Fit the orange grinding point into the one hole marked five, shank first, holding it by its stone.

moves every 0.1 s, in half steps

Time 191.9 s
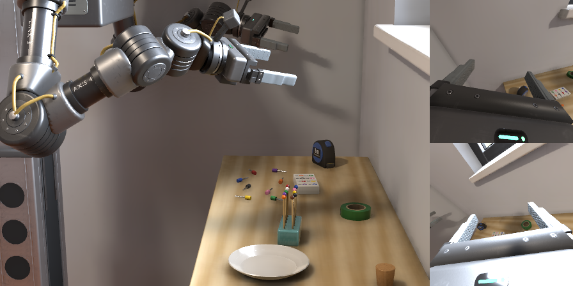C514 R534548598589521540533529410110e420567563 L555548739593523472466530411110e442573773

R500500500500500500460
R501508513495496503460
R503520533487488505460
R507538561476478511460
R509558585467468514460
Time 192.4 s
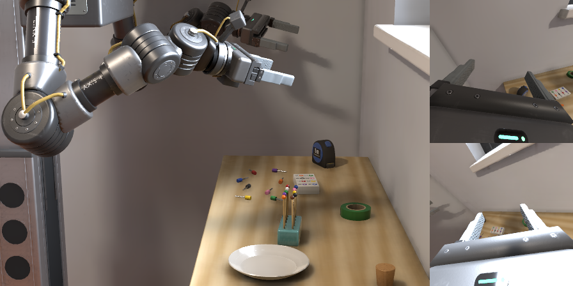C514 R535552605584529545540522411072e424566561 L555548739593523472466530411110e442573773

R510576602463462516460
R510590610461458516460
R509598608463456516500
R506602607465454515500e590506541
R506606603469454513500
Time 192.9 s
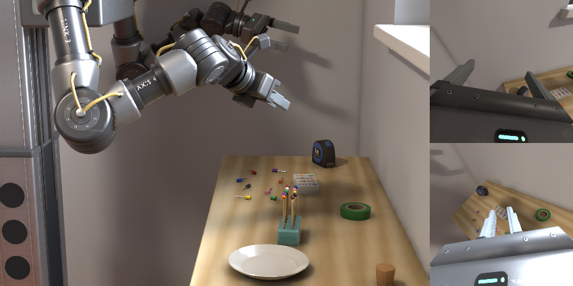C514 R537574630561554558568503426025e445566564 L555548739593523472466530411110e442573773

R505608601470452512500
R504610595473450513500
R503612590473448513500
R501612582475444512500e596478546
R500606572479444512500e603464538
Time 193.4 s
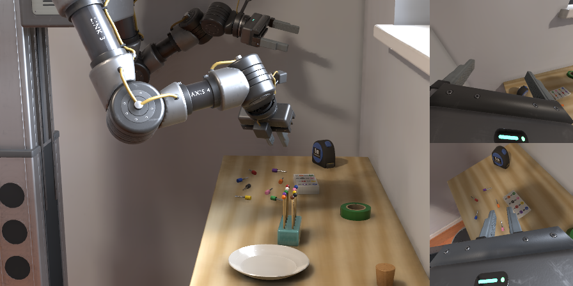C514 R538601652528571564592499461025e465565577 L555548739593523472466530411110e442573773

R500588553484456509500e586462525
R503566533e551476517
R503540517497492502500e519492512
R500518507e504500507 L497498499
hold
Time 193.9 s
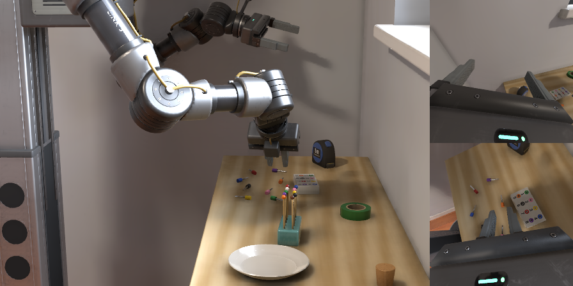C514 R538613659516576564597500476025e476560581 L555548739593523472466530411110e442573773

hold
R502500499
hold
hold
hold
R504512516
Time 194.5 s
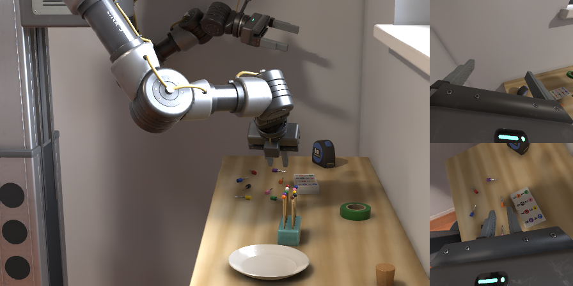C514 R539613658516576563597500475025e476560581 L555548739593523472466530411110e442573773

R510524533
R512538546
R511544544500502500500
R507546533
R505538520e511498515
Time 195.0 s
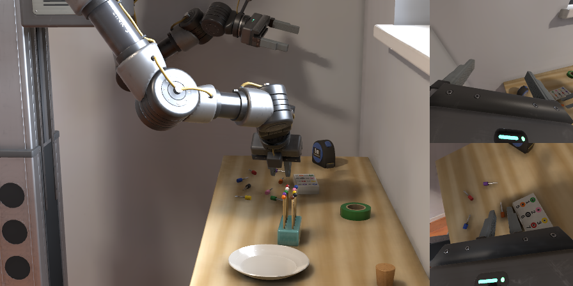C514 R541622667516576563597501475025e479561589 L555548739593523472466530411110e442573773

R503528510e513492502
R502520503e510492497
R500512500e503496498
hold
R500500500
hold
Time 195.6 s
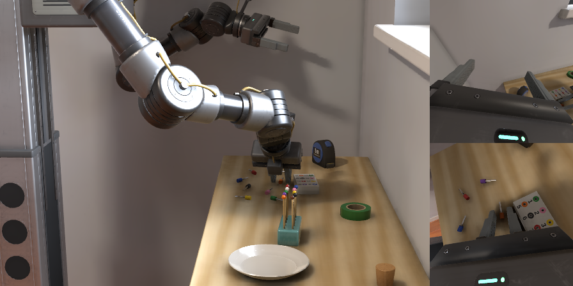C514 R541626668516576563597500475025e481560590 L555548739593523472466530411110e442573773

hold
R500500500500500500475
hold
hold
hold
hold
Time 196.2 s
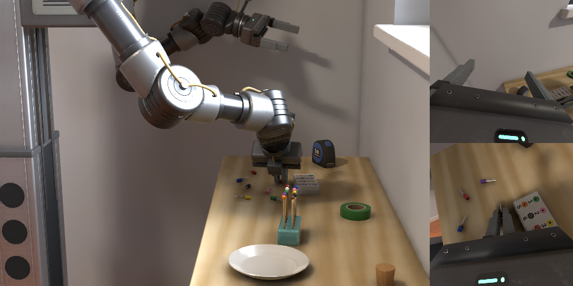C514 R541626668516576563597500475008e481560590 L555548739593523472466530411110e442573773

hold
R500488500
R502468499501504502500
R504448500505522513500
R508440498509550532500
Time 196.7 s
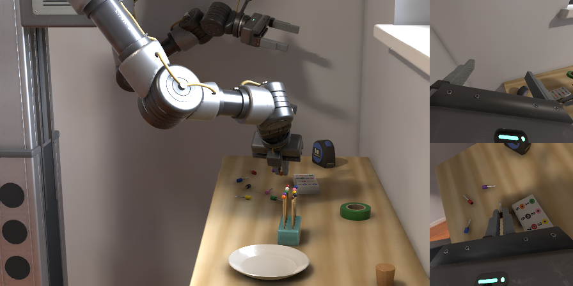C514 R542621668517575563596503470008e480560588 L555548739593523472466530411110e442573773

R511446498515572547500
R511458498519582554500
R511470498524584553500e466528524
R511478498524584553500e462530531
R511482498525584552500e461530536
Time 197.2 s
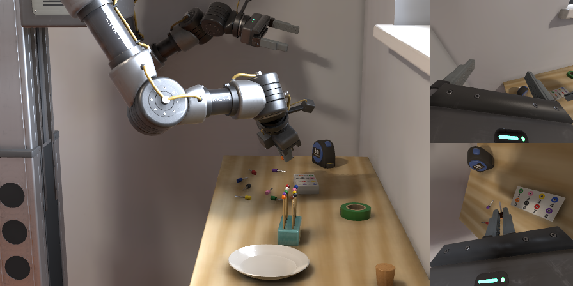C514 R545611668527574561544547423008e474565592 L555548739593523472466530411110e442573773

R511484498527582551500
R511488498530584552500
R511488498532584551500
R509492499533584550500e457524550
R510492497535584549500e454524556
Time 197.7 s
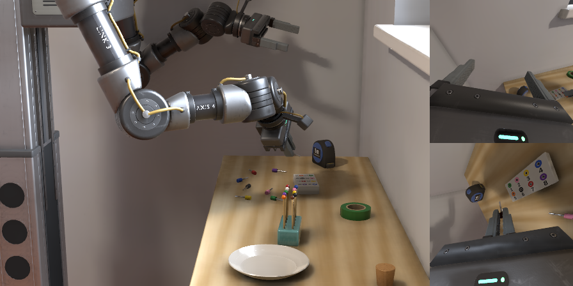C514 R547608667537572558467569435008e465571601 L555548739593523472466530411110e442573773

R511494498540584549500e452522562
R511494498541582548500e456518564
R511496498543582547500e455514567
R512498497542580545500e457510571
R510500497544578544500e461506564
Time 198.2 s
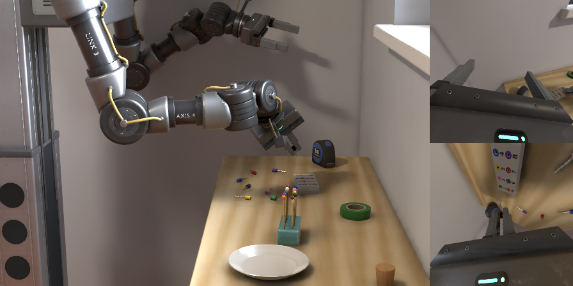C514 R550607667547570554418557498008e455575616 L555548739593523472466530411110e442573773

R510502497544576544500e466504545
R510502497544574541500e473504520
R510504497544570537500e478506506
R510508497545566534500e479506500
R508512498544560532500e481504504
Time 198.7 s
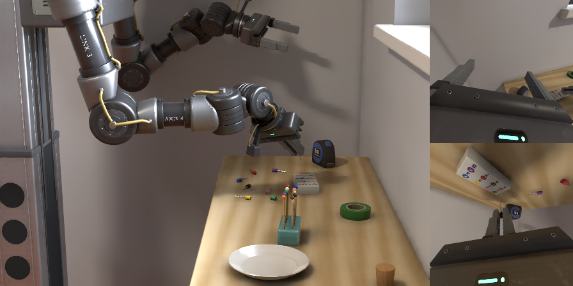C514 R552608666555567550423519561008e449576622 L555548739593523472466530411110e442573773

R508518498536550526500e487502498
R507526500524534518500e491502496
R504526500512518509500e495502496
R502516499506508503500
hold
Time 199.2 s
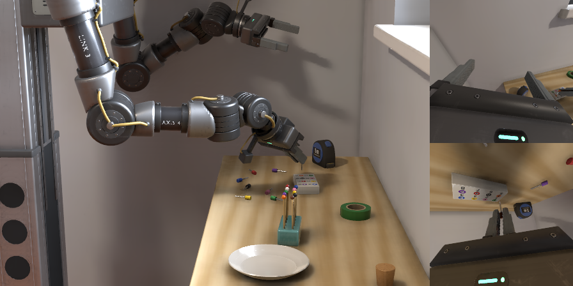C514 R553613666558566548437500577008e447576622 L555548739593523472466530411110e442573773

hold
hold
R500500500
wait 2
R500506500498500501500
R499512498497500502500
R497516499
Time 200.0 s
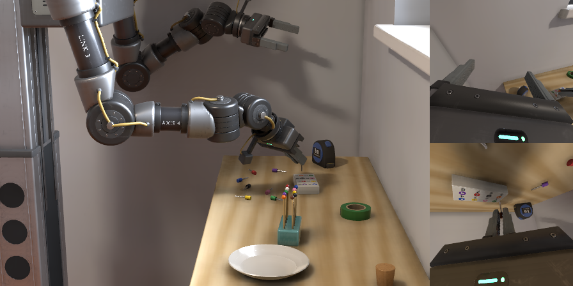C514 R553614666558566547437500577008e447576622 L555548739593523472466530411110e442573773

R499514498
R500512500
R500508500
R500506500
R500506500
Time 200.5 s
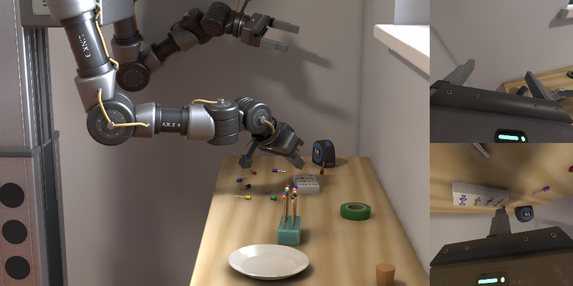C514 R553616666558567547437501577000e447576622 L555548739593523472466530411110e442573773

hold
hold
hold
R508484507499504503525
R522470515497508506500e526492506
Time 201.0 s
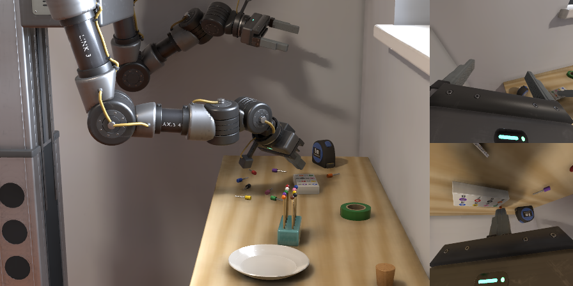C514 R554615667558567546438500578003e447576622 L555548739593523472466530411110e442573773

R542462529493512511500e557484499
R554472538488516516500e581476493
R549492534488518516500e581474493
R536512523491516512500e565478493
R518516508e535488493
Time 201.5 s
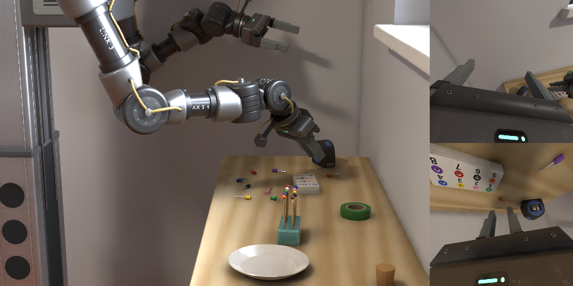C514 R563612673555576534447500585025e463571621 L555548739593523472466530411110e442573773

R506508503e516494496
R500500500
R498498501500500500500
hold
hold
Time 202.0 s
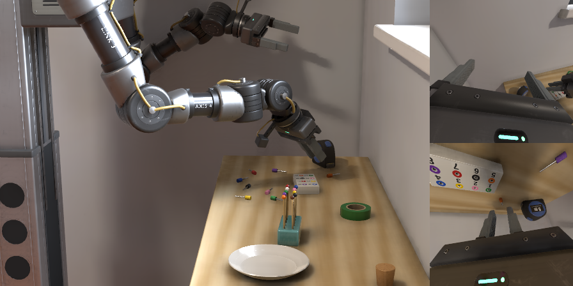C514 R564613673555577533448500586025e465570620 L555548739593523472466530411110e442573773

R500500500
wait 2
R515510510
R532524519500502500500
R542538524500504500500
R539546524500506500500e548472519
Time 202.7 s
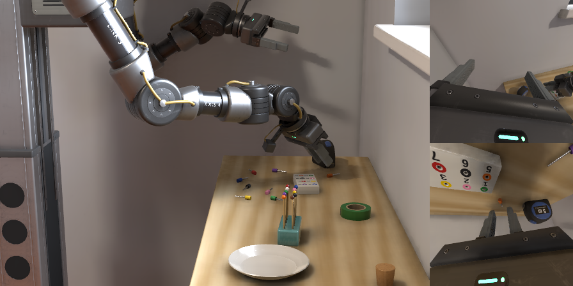C514 R570618677556577532449500586025e470568623 L555548739593523472466530411110e442573773

R528544516e543476507
R517536509
R506528503
R504520502
R501512502
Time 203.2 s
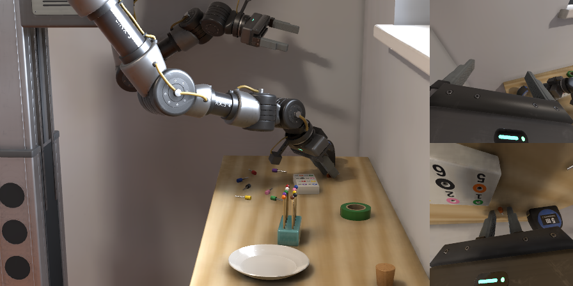C514 R573625679556576532451500587025e476564625 L555548739593523472466530411110e442573773

hold
hold
hold
R500500500500500500475
hold
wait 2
